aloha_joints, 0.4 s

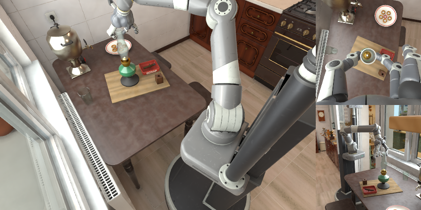R joints 60 49 86 82 -90 80 104, 752 -157 1117, 49 -12 -86, -22 -97 1, 33, tips 0 -30 175, 30 101 174, 0 26 178, -30 96 176. Torso joints 678. Base. Camera 1 469 1656, 40 -48 -78, -81 -59 -5
[1.055, 0.859, 1.504, 1.431, -1.571, 1.397, 1.820, 0.22, 0.000, -0.030, 0.175, 0.030, 0.101, 0.174, 0.000, 0.026, 0.178, -0.030, 0.096, 0.176, 0.678, 0.000, 0.000, 0.000]

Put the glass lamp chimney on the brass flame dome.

[1.066, 0.890, 1.506, 1.476, -1.604, 1.369, 1.866, 0.12, 0.000, -0.007, 0.167, 0.030, 0.101, 0.174, 0.000, -0.009, 0.162, -0.030, 0.096, 0.176, 0.678, 0.000, 0.000, 0.000]
